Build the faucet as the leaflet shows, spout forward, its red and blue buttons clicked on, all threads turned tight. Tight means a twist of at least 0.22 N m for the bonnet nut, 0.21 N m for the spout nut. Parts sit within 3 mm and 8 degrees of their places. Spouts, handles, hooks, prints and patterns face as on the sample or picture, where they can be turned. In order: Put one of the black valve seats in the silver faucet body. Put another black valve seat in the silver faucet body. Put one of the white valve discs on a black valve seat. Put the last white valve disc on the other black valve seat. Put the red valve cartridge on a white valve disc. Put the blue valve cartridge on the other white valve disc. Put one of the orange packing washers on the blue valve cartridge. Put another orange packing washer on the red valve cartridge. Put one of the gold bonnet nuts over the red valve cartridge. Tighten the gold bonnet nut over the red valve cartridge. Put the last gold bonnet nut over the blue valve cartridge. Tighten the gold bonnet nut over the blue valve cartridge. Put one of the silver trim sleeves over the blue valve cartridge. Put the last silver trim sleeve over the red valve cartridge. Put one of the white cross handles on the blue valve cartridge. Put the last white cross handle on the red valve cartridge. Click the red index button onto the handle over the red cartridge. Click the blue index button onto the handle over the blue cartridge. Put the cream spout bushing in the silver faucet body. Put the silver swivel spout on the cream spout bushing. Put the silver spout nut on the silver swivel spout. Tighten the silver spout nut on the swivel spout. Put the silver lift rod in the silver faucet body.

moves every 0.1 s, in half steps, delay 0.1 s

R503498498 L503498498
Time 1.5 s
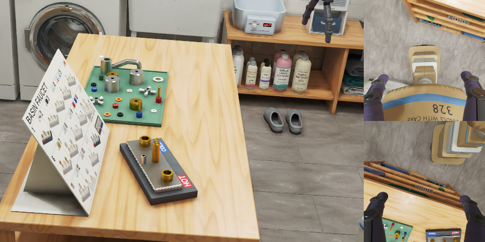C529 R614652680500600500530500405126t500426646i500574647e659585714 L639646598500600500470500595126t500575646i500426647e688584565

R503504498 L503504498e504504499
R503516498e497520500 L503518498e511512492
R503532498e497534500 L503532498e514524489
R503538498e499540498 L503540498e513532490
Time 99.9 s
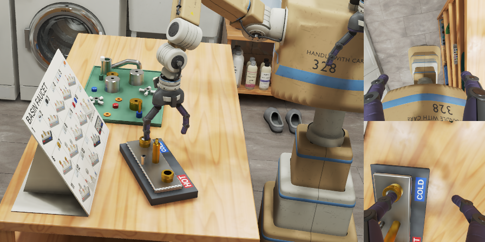C529 R507719626499600500590501543100t500441646i500558646e517617673 L633656627500600500401500512126t500575646i500426647e688591661

R501476502t500496499
R502474503t500499499
R502482503t500502500
hold
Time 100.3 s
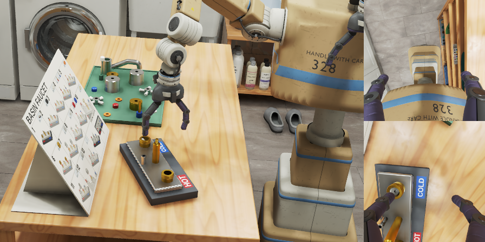C529 R507715626500600500590500543102t500439646i500558646e518615675 L633656627500600500401500512126t500575646i500426647e688591662

hold
Rt500501500
R505498504
R508502504
R508504504
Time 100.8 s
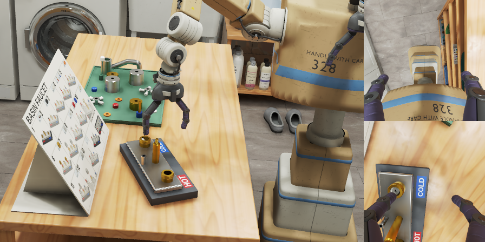C529 R507715626500600500590500543100t500441646i500558646e518616675 L633656627500600500401500512126t500575646i500426647e688591662

R505506504
R502506503
R502504503
R501502502
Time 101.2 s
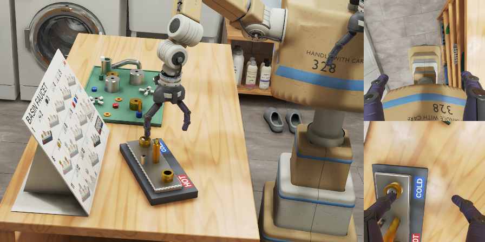C529 R508717626500600500590500543100t500441646i500558646e517616674 L633656627500600500401500512126t500575646i500426647e688591662

R500502500
R500502500
R498500501
R497498500
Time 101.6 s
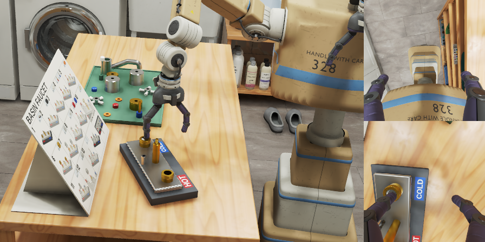C529 R507718626500600500590500543100t500441646i500558646e517617674 L633656627500600500401500512126t500575646i500426647e688591662

R497498500
R500498500
R500498500
R498500501
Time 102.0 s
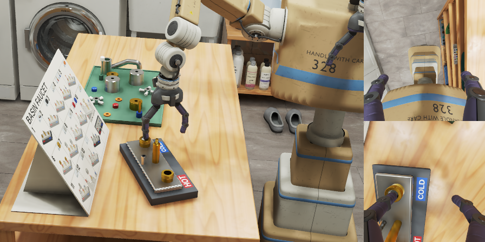C529 R507719626500600500590500543099t500443646i500558646e517617673 L633656627500600500401500512126t500575646i500426647e688591662

R498500501
R501502502
R501504502t500497500
R502506503t500496500
